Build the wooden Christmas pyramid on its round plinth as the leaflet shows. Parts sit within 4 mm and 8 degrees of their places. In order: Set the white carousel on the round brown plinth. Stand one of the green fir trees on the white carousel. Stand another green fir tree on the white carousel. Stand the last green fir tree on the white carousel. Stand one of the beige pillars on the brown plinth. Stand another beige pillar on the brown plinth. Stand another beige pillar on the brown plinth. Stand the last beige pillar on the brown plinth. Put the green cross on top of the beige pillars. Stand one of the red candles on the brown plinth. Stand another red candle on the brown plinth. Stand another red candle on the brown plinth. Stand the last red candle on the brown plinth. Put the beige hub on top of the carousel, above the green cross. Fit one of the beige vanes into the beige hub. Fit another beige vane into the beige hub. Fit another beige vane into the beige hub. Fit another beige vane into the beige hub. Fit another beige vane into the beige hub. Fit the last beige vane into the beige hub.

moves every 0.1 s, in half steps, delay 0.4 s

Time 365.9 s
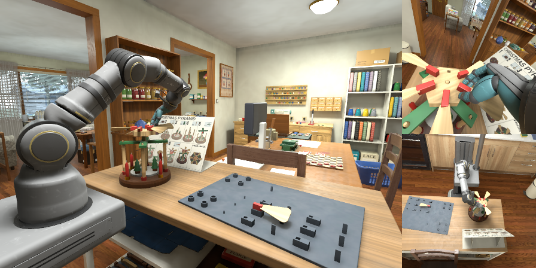C509 R449529480462590480456501590018t513523605i521554606m506554606e452479395

R594484419500522500500m499502500
R603510410500528500500i500501500
R603530410500534500500
R603542410500536500500
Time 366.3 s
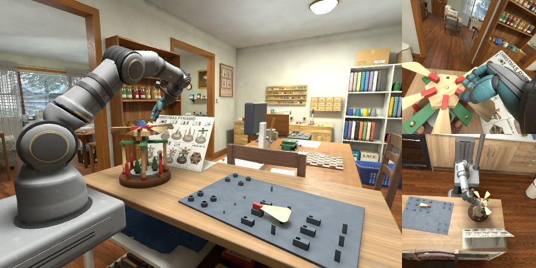C509 R453519477461590481458501591020t513523605i520556605m506556605e452476391

R603546410500536500500
R603546410500536500500
R603546412500536500500
R601546412500536500500
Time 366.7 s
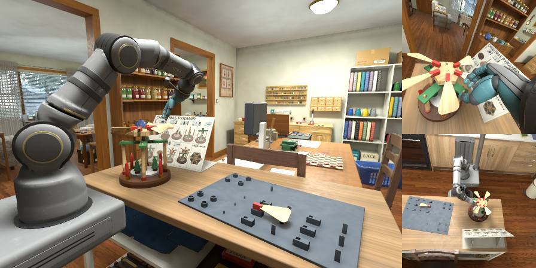C509 R470520462459590488474500596022t513522604i520557605m505557605e452471379

R601546412500536500500
R601546410498536498500
R601546412498536498500
R601546412498536498500
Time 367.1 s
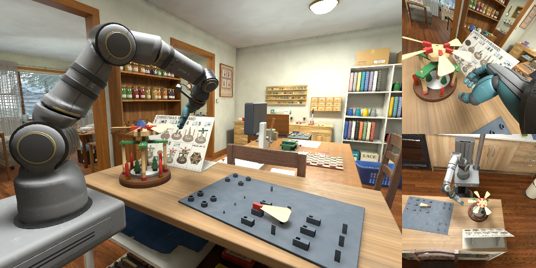C509 R487528447457590498495500600022t513522604i520557605m505557605e453470372

R601548412500536500500
R601546412500536500500
R601548412500536500500
R601546412500536498500
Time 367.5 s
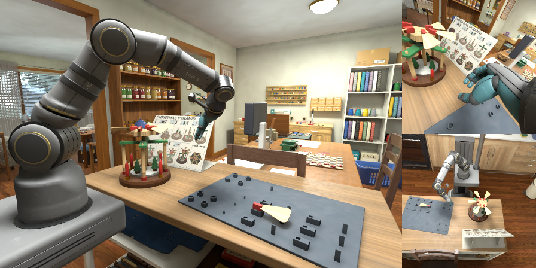C509 R504536432458590507516500599022t513522604i520557605m505557605e457471367

R599550414500536498500
R596552415500536498500
R594562419498534500500
R587572423498532500500
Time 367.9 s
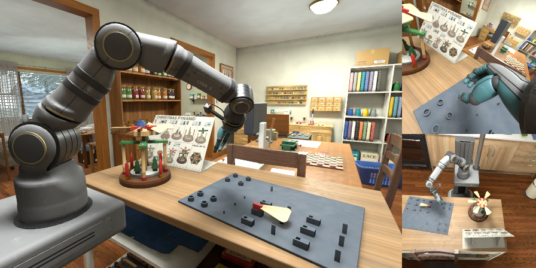C509 R521544417460590516537500593022t513522604i520557605m505557605e464476363

R574582435498526500500
R557586450500518498500
R534576470500510498500
R517558485
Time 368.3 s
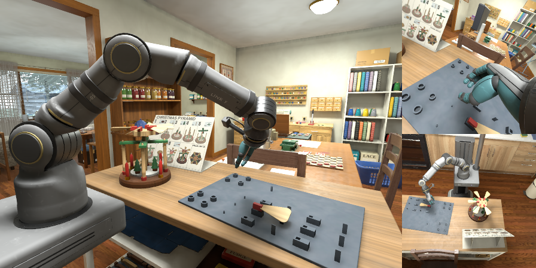C509 R539555402465591524557500582022t513522604i520557605m505557605e471485358

R505536497
R502520500
R500512502
R500506502
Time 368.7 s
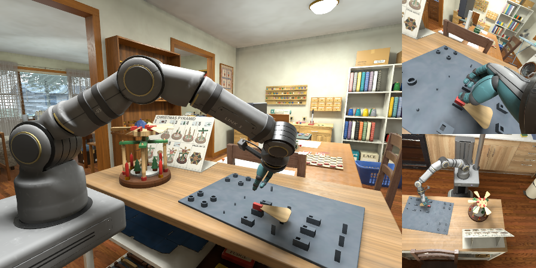C509 R547567395467591527563500578022t513522604i520557605m505557605e477494355

R500504502
hold
hold
hold
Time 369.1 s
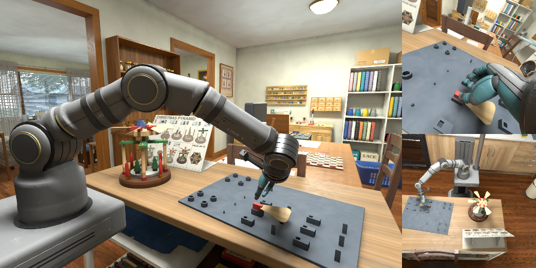C509 R547571395468591527563500577022t513522604i520557605m505557605e478495355

hold
hold
R498500502
hold
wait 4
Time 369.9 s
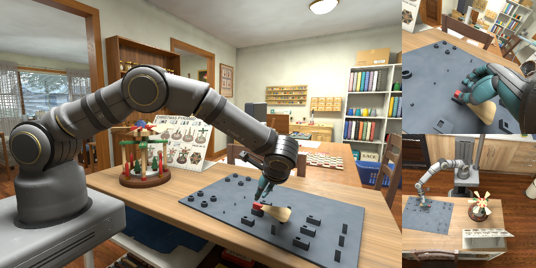C509 R547572395468591527563500577022t513522604i520557605m505557605e478495355

hold
R500510502500502500500
R500520500498504500500
R502532500
R502536500
R500534502
R500528502
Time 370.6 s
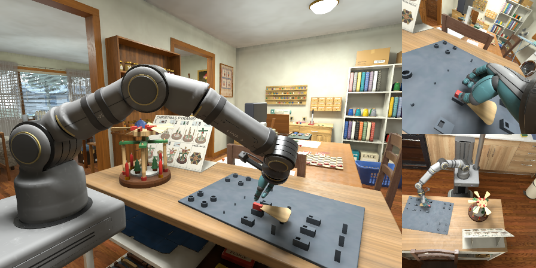C509 R547574395468591527564500576022t513522604i520557605m505557605e478496355

R500518500
R500508500
hold
hold
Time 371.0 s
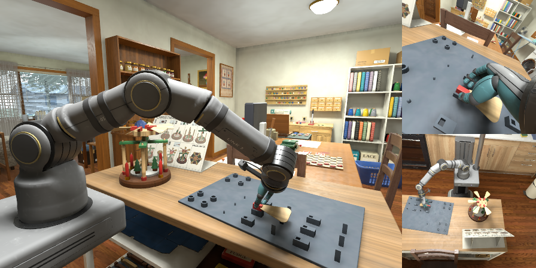C509 R547579395468591527565500576022t513522604i520557605m505557605e479499355

Rt500504500i500496500m500495500
hold
Rt500504500i500496500m500495500
Rt500504500i500496500m500495500
Ri500496500m500495500
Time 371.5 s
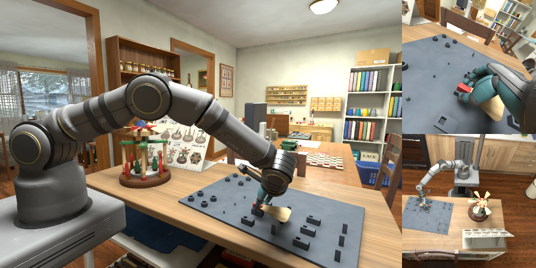C509 R547580395468591527565500576021t513523604i520556605m505556605e480499355

Rt500503500i500496500m500495500
Rt500499500i500496500m500499499
Rm500500499
Rt500505499i500499500m500497499
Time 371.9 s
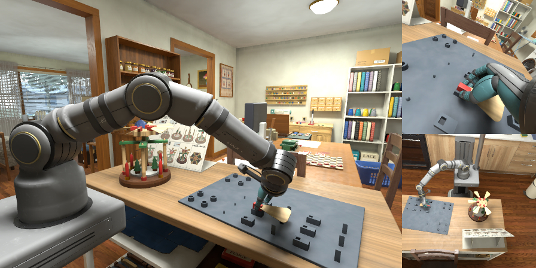C509 R547580395468591527565500576011t513527604i520551605m505550606e480499355

Rt501510497i499499499m500495498
hold
Ri499496499m500494498
Rt500507498
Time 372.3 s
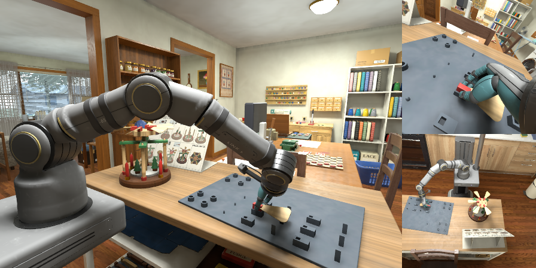C509 R547580395468591527565500576010t513526605i520549606m505549605e480499355

Ri500495498
hold
hold
R500484502
